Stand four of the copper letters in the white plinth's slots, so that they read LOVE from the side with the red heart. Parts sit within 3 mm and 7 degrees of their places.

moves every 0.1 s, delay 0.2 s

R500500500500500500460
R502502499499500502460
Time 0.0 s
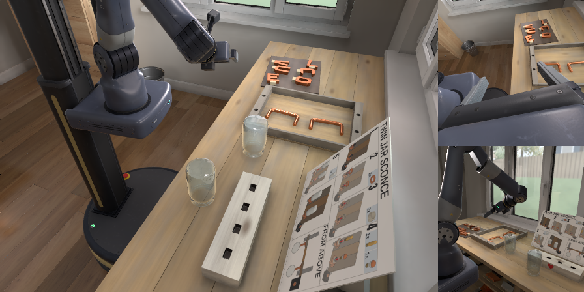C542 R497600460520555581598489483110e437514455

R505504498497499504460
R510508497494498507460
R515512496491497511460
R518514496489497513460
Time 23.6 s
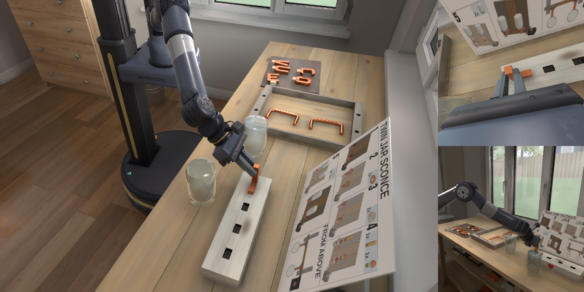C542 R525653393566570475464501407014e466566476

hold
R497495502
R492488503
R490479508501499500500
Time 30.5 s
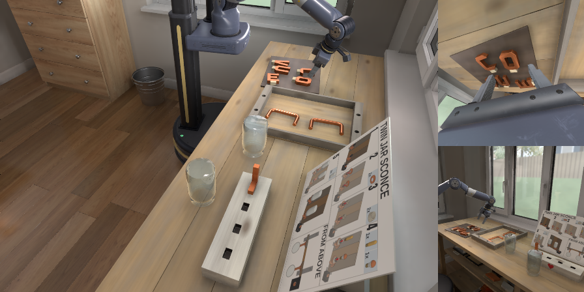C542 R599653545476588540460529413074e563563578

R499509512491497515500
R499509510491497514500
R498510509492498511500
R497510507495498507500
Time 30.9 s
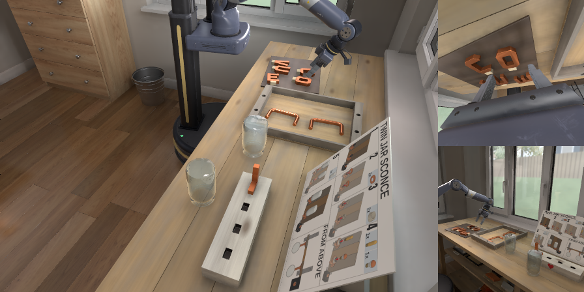C542 R599658550454584528460508409074e570567583

R496509505497499504500
R497506502
hold
R499499500500500500500
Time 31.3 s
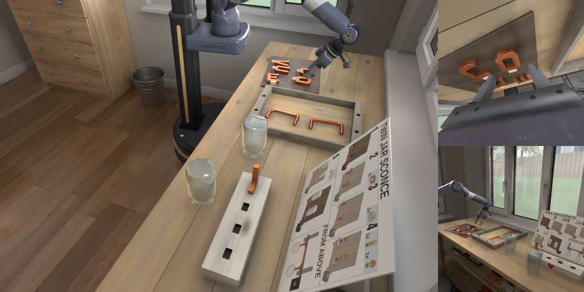C542 R598662552447582523461500408074e573569585

hold
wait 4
R498506502500499500500
R497514504500498500500
R495519505500498500500
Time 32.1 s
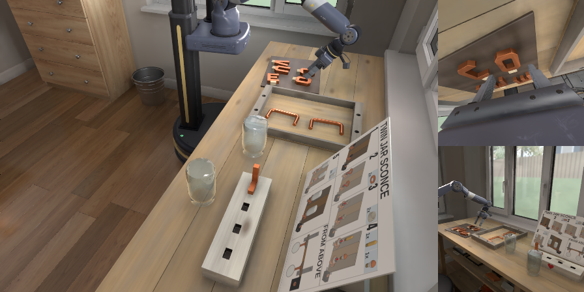C542 R598662552447582522461500408074e573569585

R493519504499499500488
R493515503
R495510502
hold
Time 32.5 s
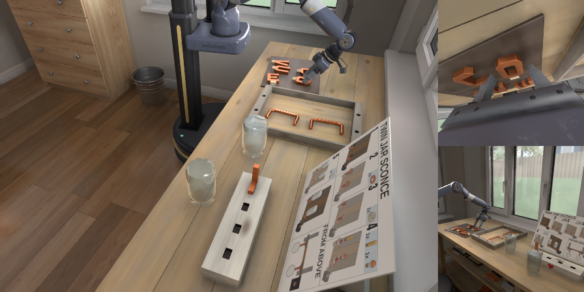C542 R596670554446582521463499407065e574571585

hold
R499499501500500500482
hold
hold
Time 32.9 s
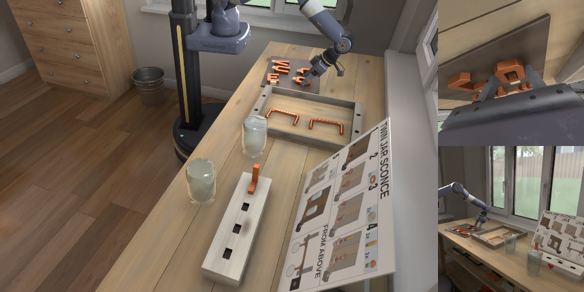C542 R595672554446582521463499407058e574572584

hold
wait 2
R499490500
R499480500501499499500
R498475501503499495500
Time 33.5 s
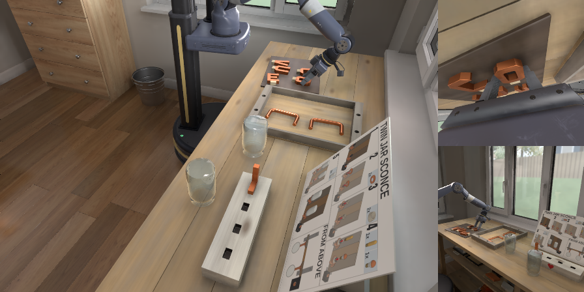C542 R595671554446582521463499407053e574571585

R497476502506499491500
R496482503508498488500
R496490503509498486500
R497494503509498484500
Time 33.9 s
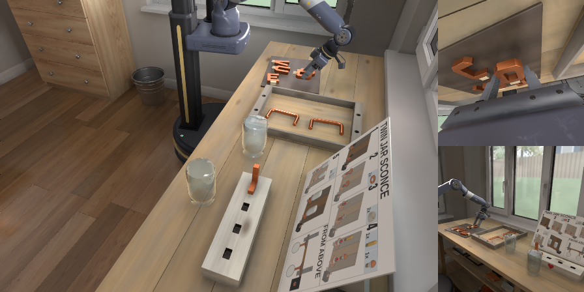C542 R594662555454585525465508407053e569561585

R497495502508498484500
R498495502507498483500
R498495502507498483500
R498494502506498483500
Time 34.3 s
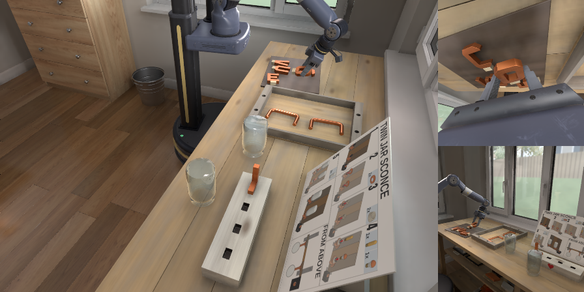C542 R593659556474590535472527408053e561554583

R499494501505498483500
R499494501504497482500
R499495501502497482500
R500495500501498482500
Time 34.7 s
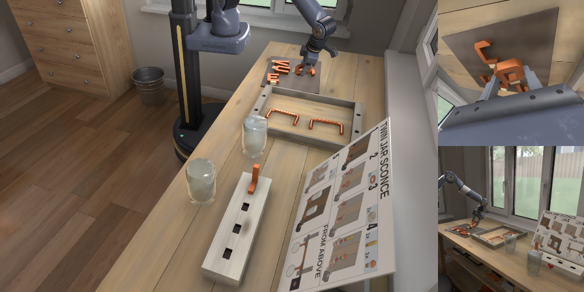C542 R593657556496591542484541410053e553548581

R500495500500498482500
R500496500499498482500
R500496500498497482500
R500497499497497482500
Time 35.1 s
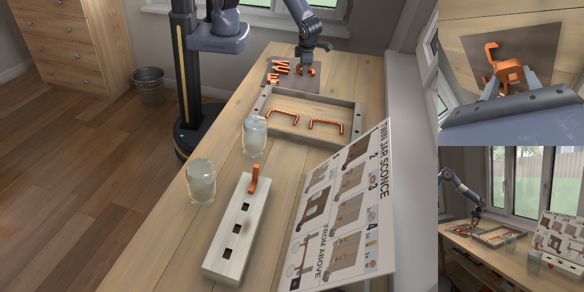C542 R593655556519588542498543410053e547543581

R501497499496498482500
R501497499495499482500
R500497499494499483500
R500497499493498483500
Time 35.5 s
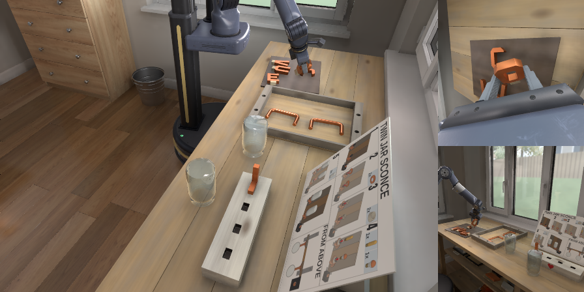C542 R594654556541583539512537408053e541541580

R500497500492498483500
R499497500492498483500
R499496501493498483500
R499497501493498483500
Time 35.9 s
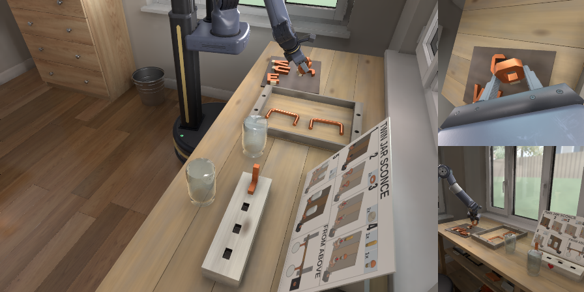C542 R594653555560573531521522405053e537540579

R499499500493499484500
R499507499493500487500
R500516500495500491500
R500520500
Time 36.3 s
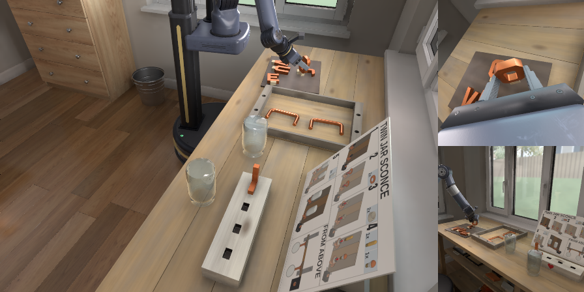C542 R594653555576560524526506404053e534543575

R500518500
R500514501
R500510501
hold
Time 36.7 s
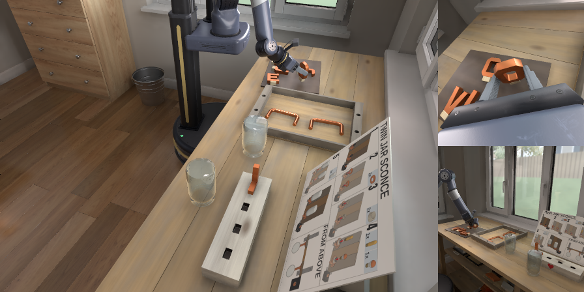C542 R594661555579557523527501404053e536549570

hold
R500503500499500501500
hold
hold
R500500500500500500500
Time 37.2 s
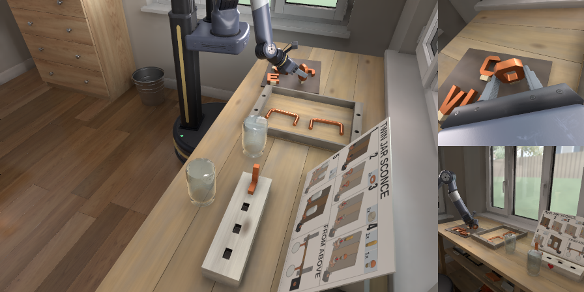C542 R594662555580556522527501404053e536550569

hold
hold
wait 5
R500500500500500500512
hold
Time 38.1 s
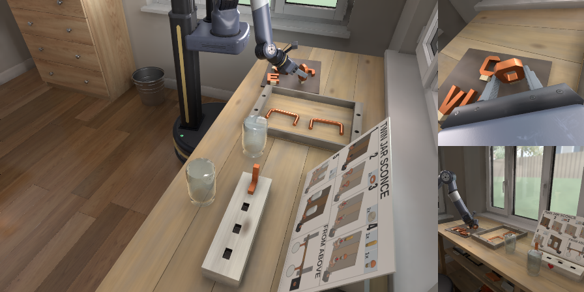C542 R594662555580556523527501404053e535550569

hold
hold
hold
R500500501499500503500
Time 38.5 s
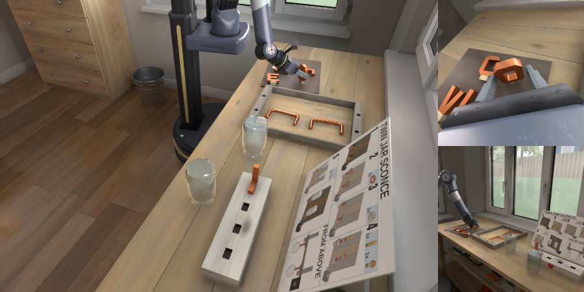C542 R594662554580556523527501404065e535550569

R500501501498500507500
R500500501497500511500
R500498501496500515500
R501497501495499517500
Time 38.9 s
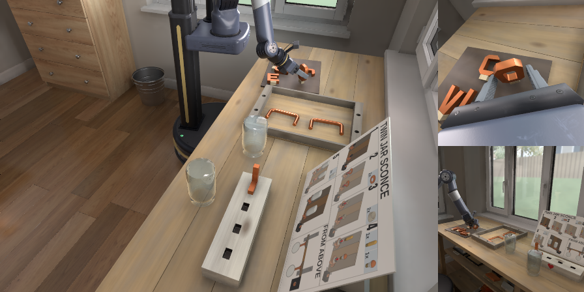C542 R594662555576561522527501404065e537547572

R501496501494499518500
R500496500494500518500
R500495500494500518500
R500495500494500518500
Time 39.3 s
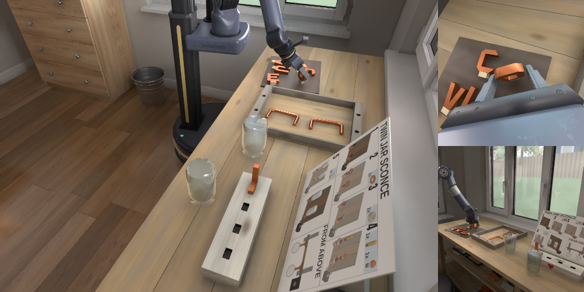C542 R594661555557580517528501404065e541539582

R500494499494500518500
R499495500494500518500
R499494500495500517500
R499495500496500514500
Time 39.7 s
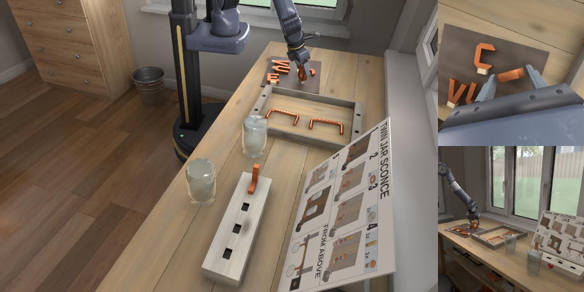C542 R594659555534593510528500404065e545535589

R499497499497500510500
R499498500498500505500
hold
hold
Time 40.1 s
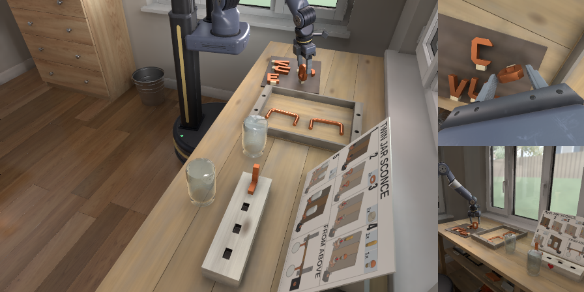C542 R594658555516598505528500404065e548535593

R499500501500500500479
hold
hold
hold
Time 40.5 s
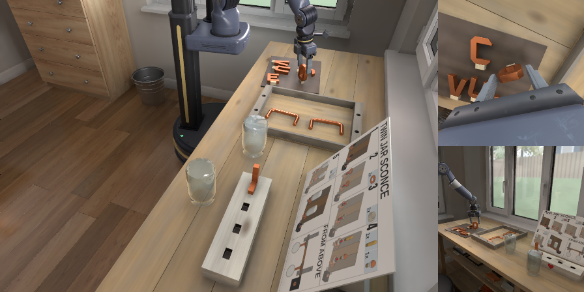C542 R594657555516599505528500404057e548535593

hold
hold
R499490500
R499480499500501500500
R498469492497503497500
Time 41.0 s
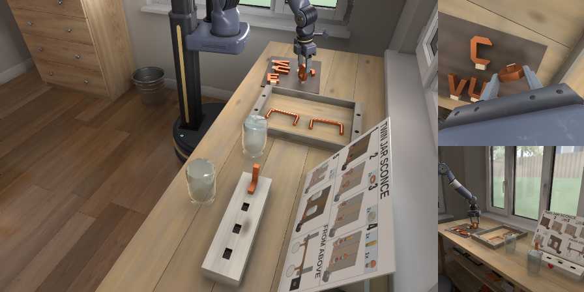C542 R594657555516599505529500404053e548534593

R498464484494505494500
R496465476491507492500
R494469470489509491500
R493471467489510491500
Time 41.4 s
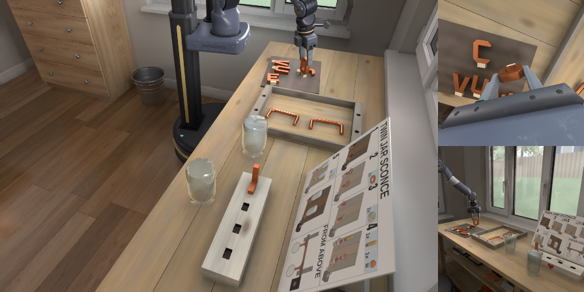C542 R594644550522598498523493403053e541527598

R492471466488510491500
R491470464488510491500
R489468463488511492500
R488469461489512493500
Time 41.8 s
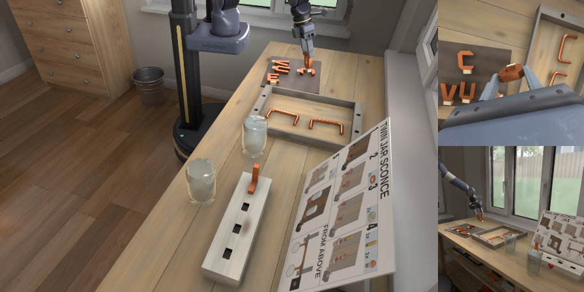C542 R591632536532592477507474404053e533523602

R487470462490511494500
R490477471493508495500
R493484481496506497500
R497491490
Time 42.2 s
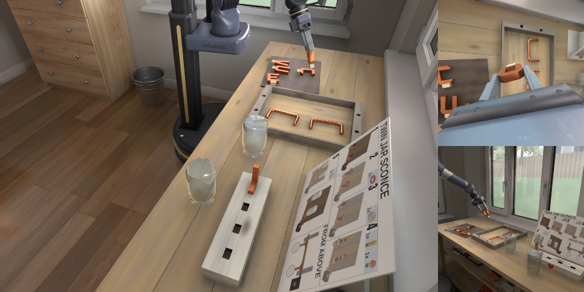C542 R585619520536584459488460409053e528521603

R499497497499501500500
R499500500
hold
hold
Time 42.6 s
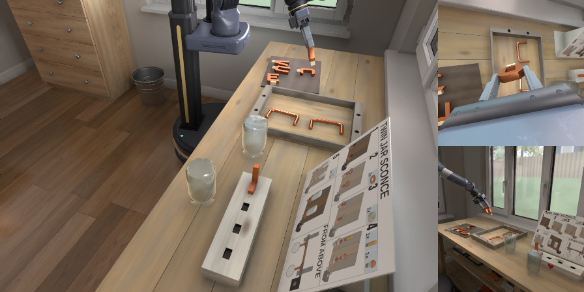C542 R584616516536582455484458411053e528521603

hold
R500500501
hold
R500500501
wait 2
B500498500
B498493500
B496485500
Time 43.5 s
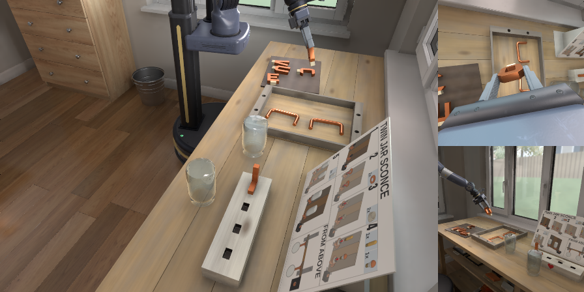C542 R584616516536582455484458411053e528521603

B495477500
B494470500
B492463500
B490456500
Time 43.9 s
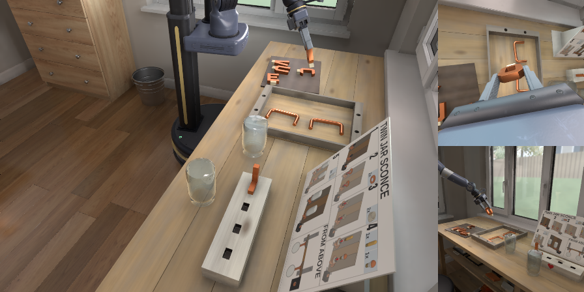C542 R581616509536582455484458411053e524521594

B488451500
B487445500
B487441500
B486437500
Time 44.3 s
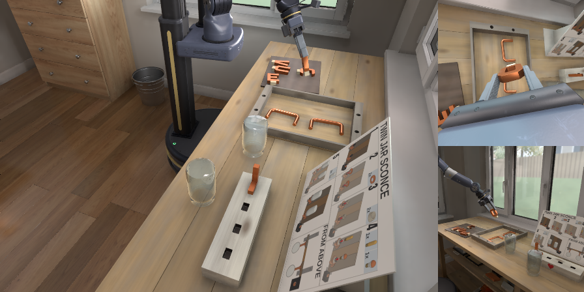C542 R572616491536582455484458411053e514521575

B485434500
B484431500
B484430500
B484429501
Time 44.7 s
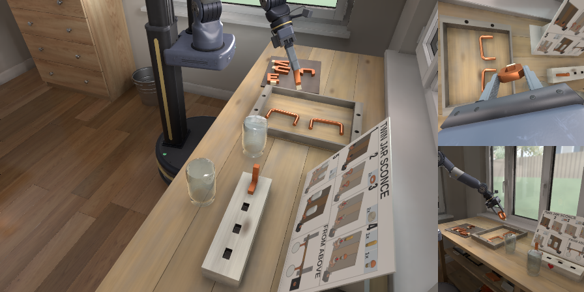C542 R559616466536582455484458411053e501521549

B484430501
B485432500
B485434500
B486437500
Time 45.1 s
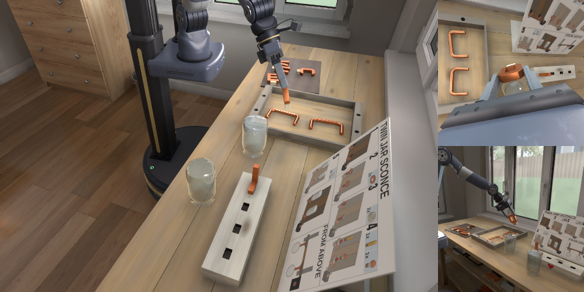C542 R545616438536582455484458411053e487521522

B486441500
B488446500
B489451500
B490458500
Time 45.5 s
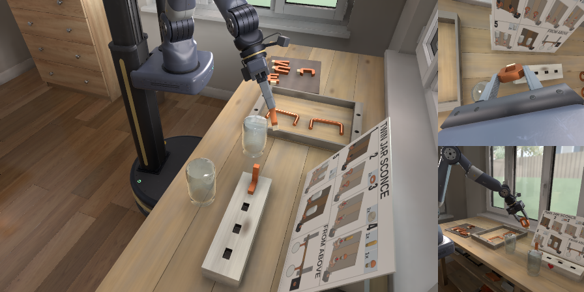C542 R533616414536582455484458411053e475521498

B492464500
B494472500
B495479500
B497487500
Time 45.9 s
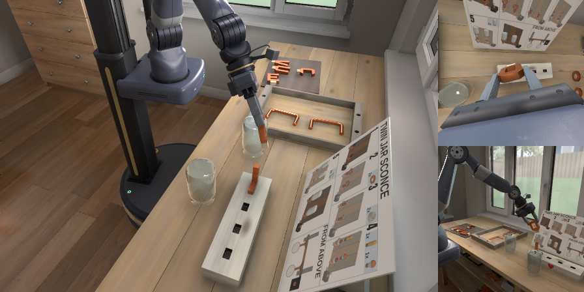C542 R525616398536582455484458411053e468521484

B499494500
hold
hold
hold
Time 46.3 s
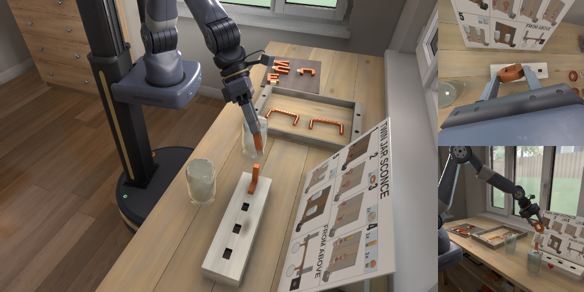C542 R523616393536582455484458411053e466521480

hold
R495502493501502499500
R491504483502504498500
R485508472503507498500
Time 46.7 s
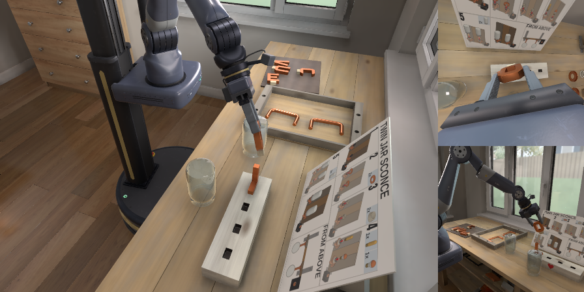C542 R523616393536582455484458411053e466521480

R481513465505509498500
R479521464508509499500
R479528468511509501500
R483529478513507504500
